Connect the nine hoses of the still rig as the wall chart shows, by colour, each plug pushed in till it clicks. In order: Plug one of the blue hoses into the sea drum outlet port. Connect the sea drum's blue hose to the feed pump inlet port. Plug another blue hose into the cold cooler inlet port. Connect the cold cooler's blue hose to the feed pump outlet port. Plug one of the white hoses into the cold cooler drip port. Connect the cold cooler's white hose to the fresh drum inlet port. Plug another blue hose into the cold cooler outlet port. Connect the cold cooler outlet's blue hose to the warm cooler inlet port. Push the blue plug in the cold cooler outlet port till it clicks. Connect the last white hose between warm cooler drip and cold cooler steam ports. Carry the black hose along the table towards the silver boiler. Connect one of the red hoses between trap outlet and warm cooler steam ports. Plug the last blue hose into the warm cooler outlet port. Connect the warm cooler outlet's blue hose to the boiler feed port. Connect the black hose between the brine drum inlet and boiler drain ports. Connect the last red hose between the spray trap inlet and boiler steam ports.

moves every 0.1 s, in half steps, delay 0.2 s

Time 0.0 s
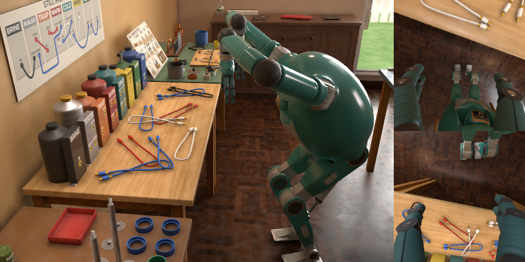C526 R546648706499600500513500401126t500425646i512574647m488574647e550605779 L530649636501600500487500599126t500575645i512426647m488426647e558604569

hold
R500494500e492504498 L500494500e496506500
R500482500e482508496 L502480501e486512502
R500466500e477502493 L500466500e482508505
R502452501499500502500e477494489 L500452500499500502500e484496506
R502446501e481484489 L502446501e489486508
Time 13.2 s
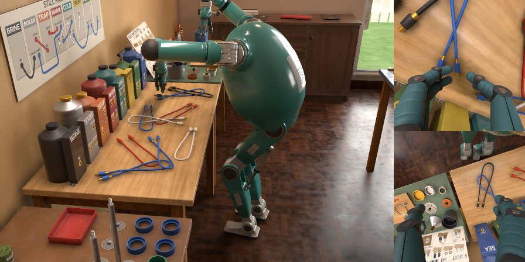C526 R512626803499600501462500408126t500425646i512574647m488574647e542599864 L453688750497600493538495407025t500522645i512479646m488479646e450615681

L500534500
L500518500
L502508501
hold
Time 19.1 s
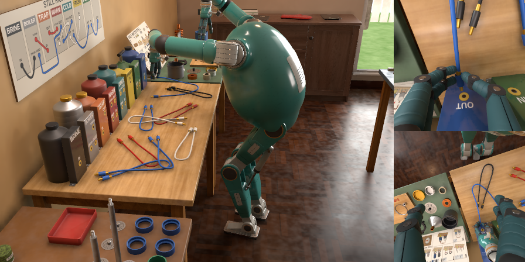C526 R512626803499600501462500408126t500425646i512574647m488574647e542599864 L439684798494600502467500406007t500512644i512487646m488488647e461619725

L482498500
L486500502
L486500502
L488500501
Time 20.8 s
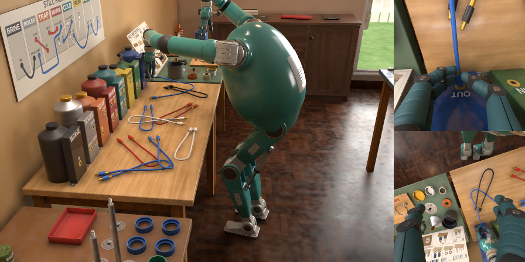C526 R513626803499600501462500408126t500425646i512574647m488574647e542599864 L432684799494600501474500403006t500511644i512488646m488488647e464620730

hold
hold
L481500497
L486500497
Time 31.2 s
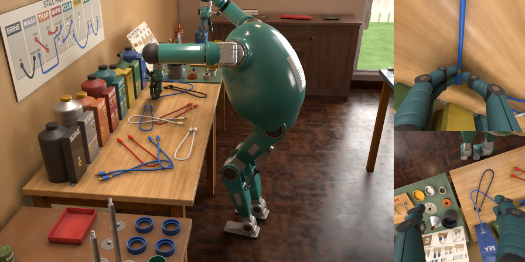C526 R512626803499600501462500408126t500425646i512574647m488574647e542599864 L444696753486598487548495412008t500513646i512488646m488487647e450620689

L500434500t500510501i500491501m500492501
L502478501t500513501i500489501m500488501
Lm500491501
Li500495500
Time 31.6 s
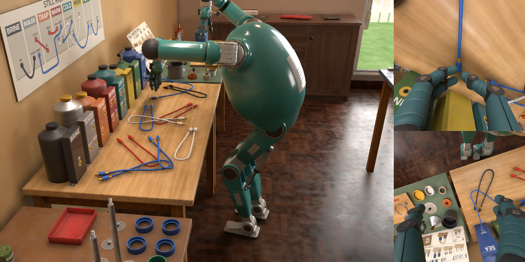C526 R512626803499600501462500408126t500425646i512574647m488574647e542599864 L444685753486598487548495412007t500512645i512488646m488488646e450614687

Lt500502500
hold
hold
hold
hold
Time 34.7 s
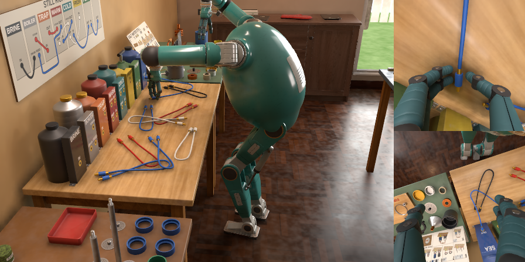C526 R512626803499600501462500408126t500425646i512574647m488574647e542599864 L444697753497600493552496415018t500518645i512482646m488483647e450621684

Lt500495500m500505500
Lt500501500i500505500m500501500
L500502500i500504500m500500499
Li500505500
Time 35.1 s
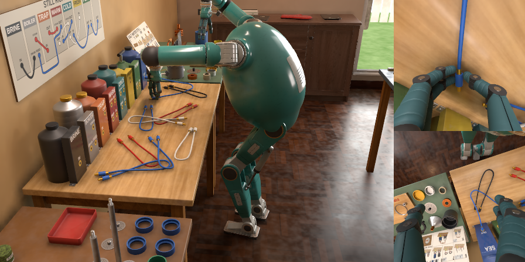C526 R512626803499600501462500408126t500425646i512574647m488574647e542599864 L444697753497600493552496415011t500514646i512487646m488486647e450622684

Lt500495499i500501500m500504499
Lt500487495i500505497m500510497
Lt500481492i500511495m500515495
Lt500480491i500513494m500516494
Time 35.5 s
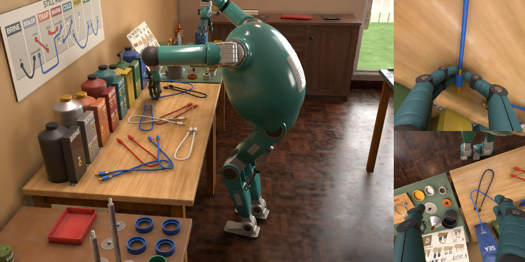C526 R512626803499600501462500408126t500425646i512574647m488574647e542599864 L444697753497600493552496415011t500516646i512490647m488486646e450622684

hold
Lm500516493
hold
L500498500t500479489i500516493m500519492
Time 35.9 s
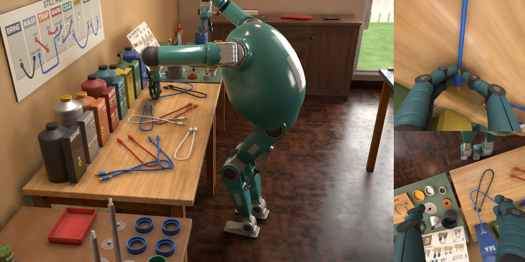C526 R512626803499600501462500408126t500425646i512574647m488574647e542599864 L444697753497600493552495415008t500513645i512489646m488487647e450622684

L500488500t500476487i500518491m500521490
L499472502
L498452504500512500500
L498440508501526498500t500476487i500518491
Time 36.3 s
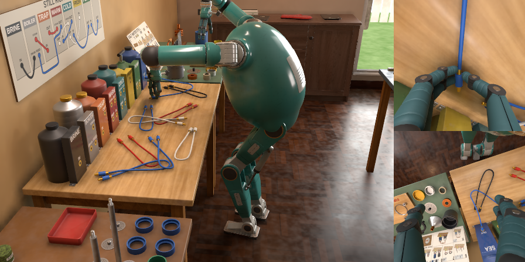C526 R512626803499600501462500408126t500425646i512574647m488574647e542599864 L444694753497600493552495415007t500512645i512490646m488487647e450620684

L491448527504544497500
L483464549506558496500
L481482557504560495500
L482492556503556495500e504500546
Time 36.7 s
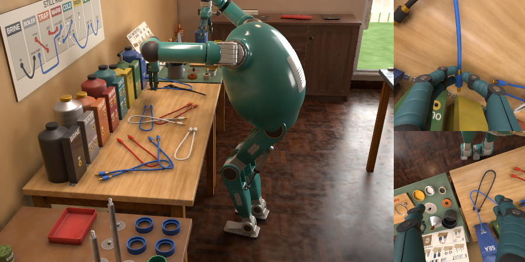C526 R512626803499600501462500408126t500425646i512574647m488574647e542599864 L442683759497600497523497403007t500512645i512489646m488487647e450616687

L481498544502544496500
L482502533504530497500
L484506519503518499500
L486508506500512500500
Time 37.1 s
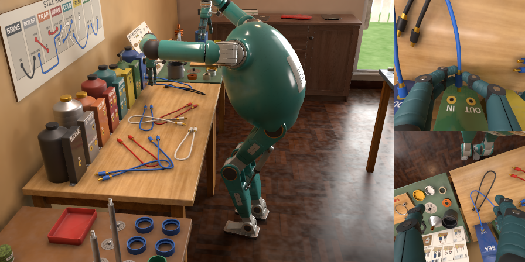C526 R512626803499600501462500408126t500425646i512574647m488574647e542599864 L438682769500600499489499401007t500512645i512489646m488487647e451617696

L490506502
hold
hold
hold
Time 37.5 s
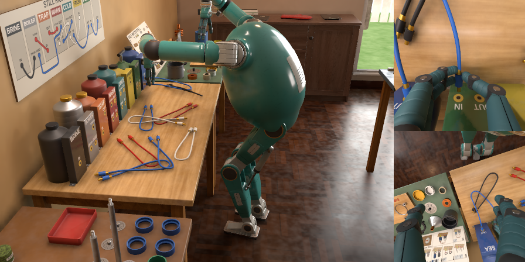C526 R512626803499600501462500408126t500425646i512574647m488574647e542599864 L436684770500600499484499401007t500512645i512489646m488487647e451618698

hold
L493502501502502496500
L484504501502504492500
L479504501499502493500
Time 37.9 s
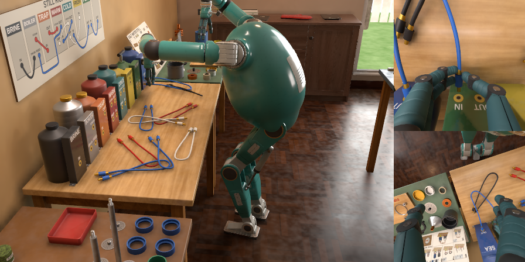C526 R512626803499600501462500408126t500425646i512574647m488574647e542599864 L435684770501600500483500401007t500512645i512489646m488487647e451618698

L479502503500502496500
L479500503
L481500502
L486498502
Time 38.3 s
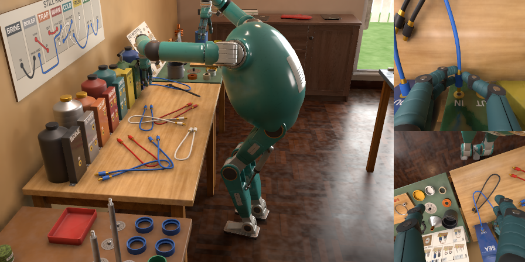C526 R512626803499600501462500408126t500425646i512574647m488574647e542599864 L431684771505600500482501402007t500512645i512489646m488487647e452620700

L484498501
hold
hold
hold
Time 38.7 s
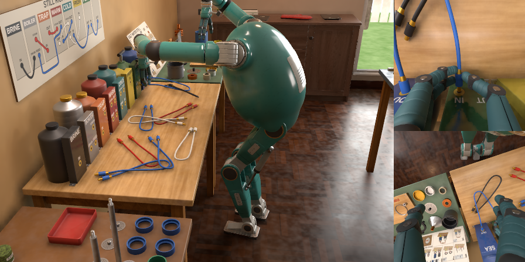C526 R513626803499600501462500408126t500425646i512574647m488574647e542599864 L430684771506600500481501402007t500512645i512489646m488487647e452620701

L494500499
L504500497
L512500497
L519500498
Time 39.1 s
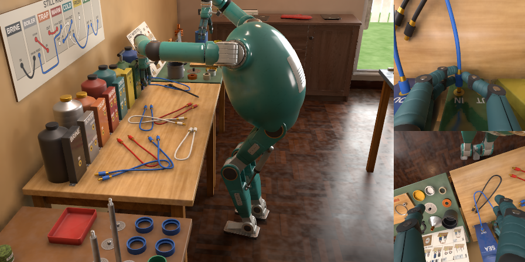C526 R512626803499600501462500408126t500425646i512574647m488574647e542599864 L430684771505600500482501402007t500512645i512489646m488487647e452620700

hold
L504498500
hold
L500500500
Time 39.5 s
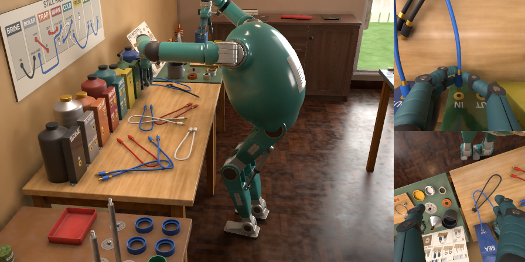C526 R512626803499600501462500408126t500425646i512574647m488574647e542599864 L433684770504600500482501402007t500512645i512489646m488487647e451620699

hold
L500500500498500499500
L498498499497500496500
L496496500498500495500
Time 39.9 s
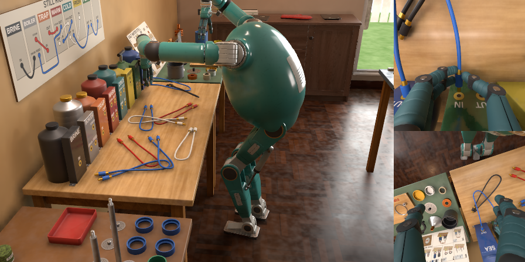C526 R512626803499600501462500408126t500425646i512574647m488574647e542599864 L433684770505600500482501402007t500512645i512489646m488487647e452620699

L495496502
L495496502499500497500
L490498502
L486500502
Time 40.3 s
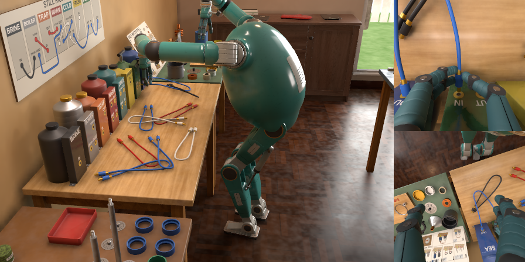C526 R512626803499600501462500408126t500425646i512574647m488574647e542599864 L432684770507600499482500402007t500512645i512489646m488487647e452620700

L486500502
L488500501
hold
L496500500
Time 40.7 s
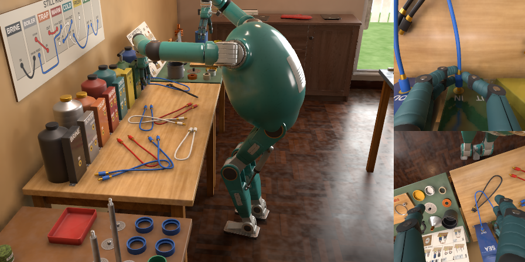C526 R512626803499600501462500408126t500425646i512574647m488574647e542599864 L429683771508600499482500402007t500512645i512489646m488487647e452620702

hold
hold
L493500501501498507500t500470482i500523488m500526487
L490498502501498516500t500469480i500525487m500527486e498484490
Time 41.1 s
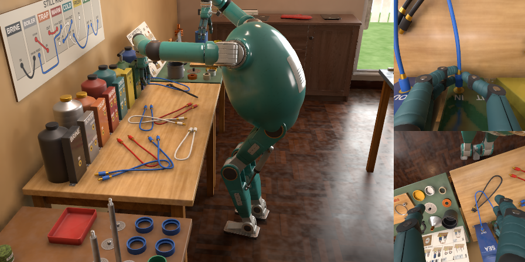C526 R512626803499600501462500408126t500425646i512574647m488574647e542599864 L429683771507600499482500402007t500512645i512489646m488487647e452620702

L487498500502498519500m500528486
L484498501504496520500
L486498502503498512500
L482496500
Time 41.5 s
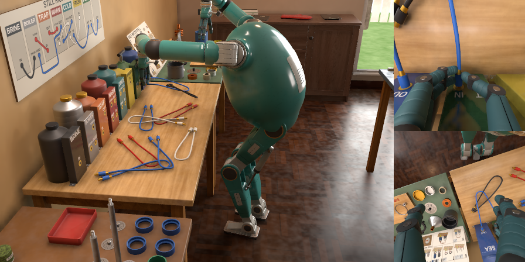C526 R512626803499600501462500408126t500425646i512574647m488574647e542599864 L428684771496600500484499401006t500511644i512489646m488487647e452618700

L478496500
L475496501
hold
L484498501
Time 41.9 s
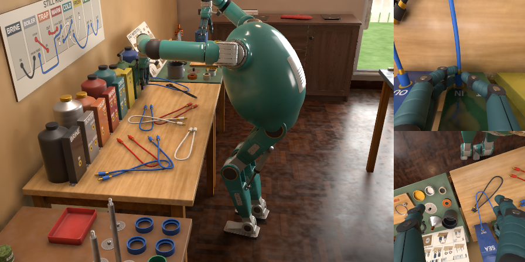C526 R513626803499600501462500408126t500425646i512574647m488574647e542599864 L427684771495600500483499401006t500511644i512489646m488487647e452618700

hold
hold
L489498499t500473484i500522489m500525487
L496498500t500487493i500510495m500512494
Lt500504500i500495500m500498499
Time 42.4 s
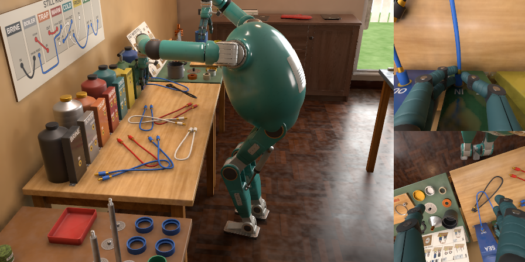C526 R513626803499600501462500408126t500425646i512574647m488574647e542599864 L426684771495600500483499401006t500511644i512489646m488487647e452618700

Lt500511502i500490501m500492500
Lt500512502i500488501m500491500
Li500491501m500492500
Lt500503500i500496500m500497500
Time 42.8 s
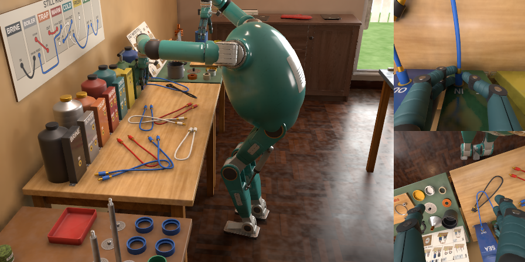C526 R512626803499600501462500408126t500425646i512574647m488574647e542599864 L426683771493600501484500401016t500517645i512484646m488483647e452618700

hold
L503496499i500501500m500501500
L505484498
L514468498500502500500
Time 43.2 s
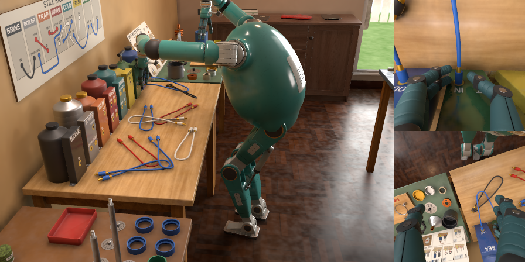C526 R512626803499600501462500408126t500425646i512574647m488574647e542599864 L426683771493600501484500401028t500523645i512478647m488478647e452618700

L541458493500516500500
L563456484498532499500
L559470457497550501500e496474445
L540490428497562501500e496480422
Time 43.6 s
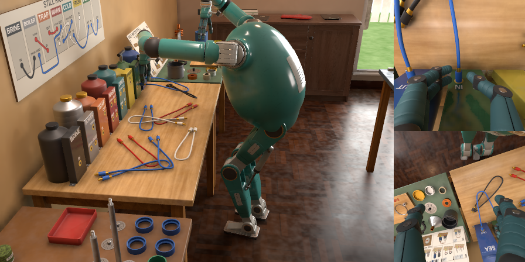C526 R512626803499600500462500408126t500425646i512574647m488574647e542599864 L432676770493600501475500403027t500523645i512479647m488479647e451613695

L515508410496572498500
L498522403496580498500
L488524403496584500500
L483526403496582500500
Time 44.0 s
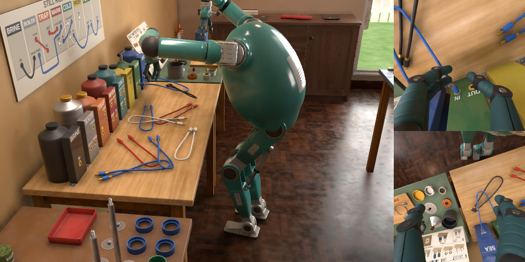C526 R512626803499600500462500407126t500425646i512574647m488574647e542599864 L439675754493600503432498427027t500523645i512479647m488479647e451612675

L480528404497576501500
L480528408497570501500e526496419
L482522422497556501500e524492436
L488518438499538502500e522502446
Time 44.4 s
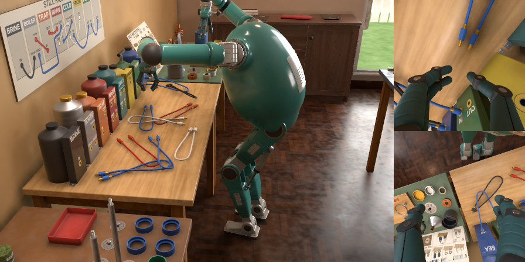C526 R512626803499600500462500408126t500425646i512574647m488574647e542599864 L436681733495600505403496478027t500523645i512479647m488479647e456613655

L492514456499522502500e517506461
L492506471499514502500e511500477
L496504485e505498489
Le502500496
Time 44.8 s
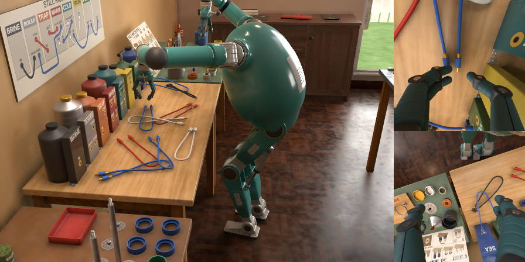C526 R512626803499600501462500408126t500425646i512574647m488574647e542599864 L433684720494600506400494504027t500523645i512479647m488479647e460613647

L498498499500500500500
hold
hold
hold
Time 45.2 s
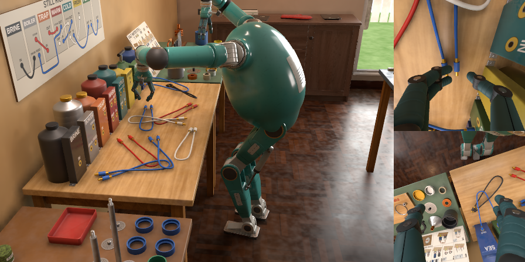C526 R512626803499600501462500408126t500425646i512574647m488574647e542599864 L433684719495600506400494506027t500523645i512479647m488479647e460613646

L500510496500498500500
L498524490500494500500
L498540490499492497500
L500550496499490497500
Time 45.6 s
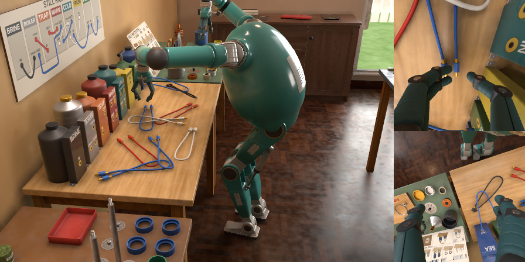C526 R512626803499600501462500408126t500425646i512574647m488574647e542599864 L433686718495600506400494505027t500523645i512479647m488479647e460614646

L500544500500494500500
L500530500
L500516500
hold
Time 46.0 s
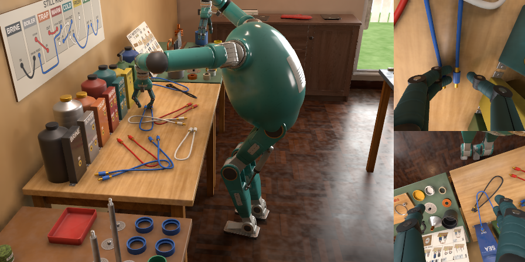C526 R512626803499600501462500408126t500425646i512574647m488574647e542599864 L433695717496600505400496500027t500523645i512479647m488479647e459618646

L500502500
hold
hold
Lt500496500i500504500m500504500
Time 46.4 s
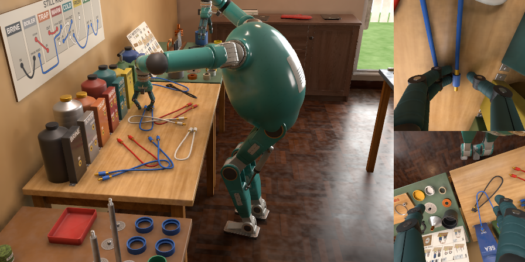C526 R512626803499600501462500408126t500425646i512574647m488574647e542599864 L433697717496600505400496500026t500523645i512479647m488479647e459618647

L500504500t500495500i500505500m500505500
hold
Lt500495500i500505500m500505500
Lt500495500i500505500m500505500
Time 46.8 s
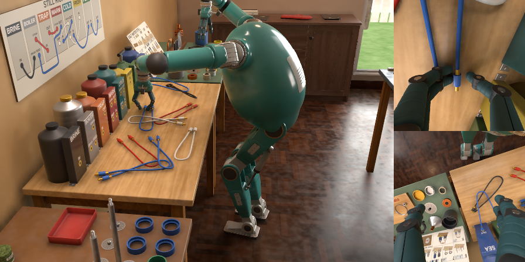C526 R512626803499600501462500408126t500425646i512574647m488574647e542599864 L433697717496600505400496500020t500519645i512482646m488482647e459618647

Lt500495500m500505500
Lt500498500i500504500m500505500
Lt500501500i500504501m500500499
Li500504500m500500499
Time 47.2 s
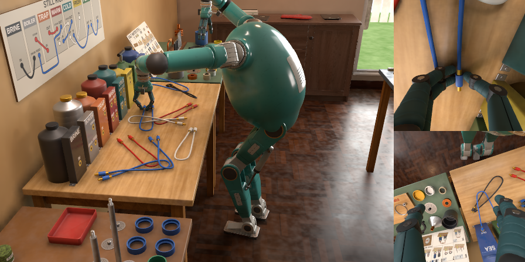C526 R512626803499600501462500408126t500425646i512574647m488574647e542599864 L433697717496600505400496500012t500515646i512486646m488486647e459618647

Li500505500
Li500505500
Lt500495498i500502499m500503499
Lt500488495i500507497m500508497
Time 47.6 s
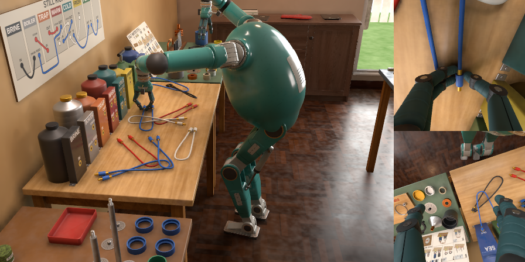C526 R512626803499600501462500408126t500425646i512574647m488574647e542599864 L433697717496600505400496500012t500517646i512490646m488486646e459618647

Lt500481492i500512494m500513495
Lt500480491i500514494m500514494
hold
hold
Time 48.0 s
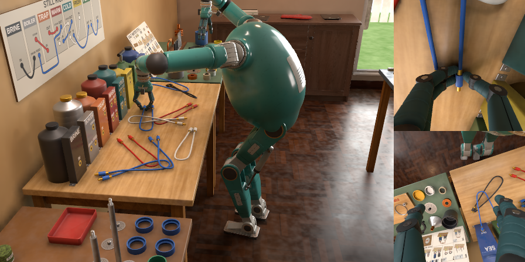C526 R512626803499600501462500408126t500425646i512574647m488574647e542599864 L433697717496600505400496500008t500514645i512490646m488487646e459618647

L500484500
L501466498500496500500t500477488i500518491m500518492
L498452499500476500500t500476487i500519491m500519492
L499450497498454499500e503472499
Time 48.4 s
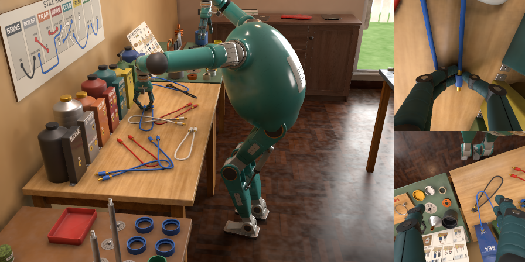C526 R512626803499600501462500408126t500425646i512574647m488574647e542599864 L433695717495600505400495500008t500513645i512490646m488487646e460617646

L497458488499436497500e506476492
L494470475500422496500e510484485
L493482468500416496500e511488481
L493488465501416498500e512486484
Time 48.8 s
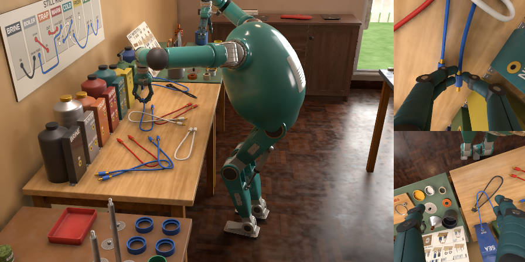C526 R512626803499600500462500408126t500425646i512574647m488574647e542599864 L432685715495600503408497462007t500512644i512490646m488487646e461612644

L492494463501418498500
L490496462502422496500
L489504468500434496500
L485502477501448498500
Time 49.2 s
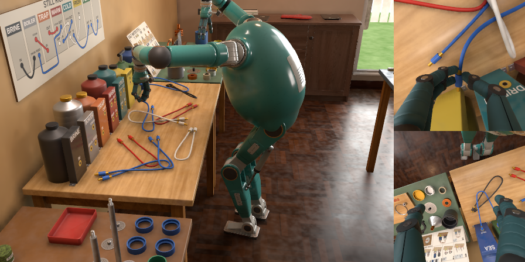C526 R512626803499600500462500408126t500425646i512574647m488574647e543598864 L430683707497600500448499414007t500512644i512490646m488487646e464610640

L486506487501466498500
L489508495500478500500
L493506501500490500500
L496502500500496500500
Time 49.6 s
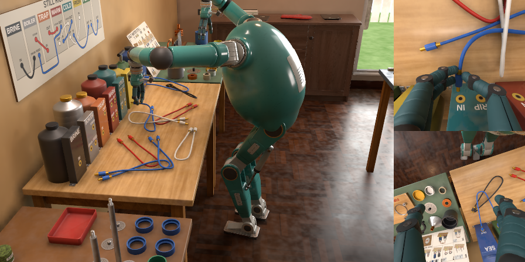C526 R512626803499600501462500408126t500425646i512574647m488574647e543598864 L428683703498600500481500402007t500512644i512490646m488487646e464611639

hold
L500500500
hold
hold
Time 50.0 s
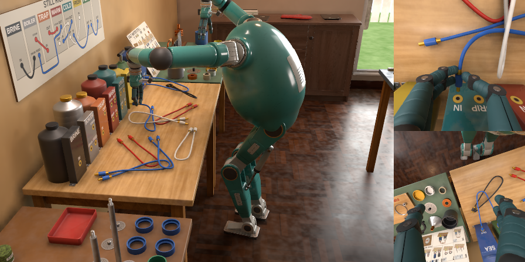C526 R512626803499600501462500408126t500425646i512574647m488574647e543598864 L427684703498600500484500401007t500512644i512490646m488487646e464611639

hold
L495498502500498500500
L487498505501496498500
L480498504501496498500
L478500505
L480500504
